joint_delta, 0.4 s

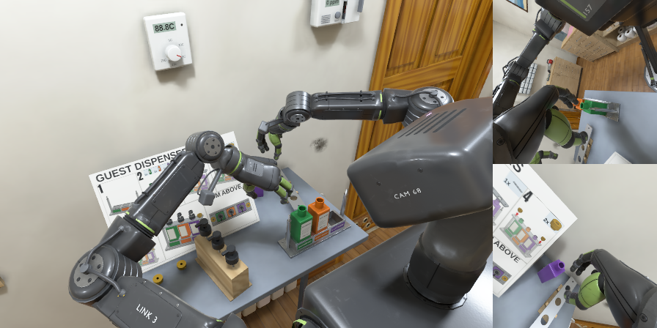R joints 111 32 -107 86 76 -63 51, 615 -144 1096, 3 -7 -100, 99 13 2, 39, tips 15 20 124, 24 75 125, 6 74 125, -10 40 66, -21 39 59. L joints 84 31 -65 100 117 -73 -71, 416 -11 1123, 26 -35 -90, 68 73 -9, 58, tips 15 -10 124, 24 -83 126, 6 -83 125, -10 -40 66, -21 -39 59. Torso joints 449. Base. Camera -63 295 1625, 73 -37 -58, -48 -87 -4

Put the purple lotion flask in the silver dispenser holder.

R452387508327497474597503t500498500i500501500m500501500r500500500l500500500 L516690489669372647818501t500501500m500500500r500500500l500500500 B500500500
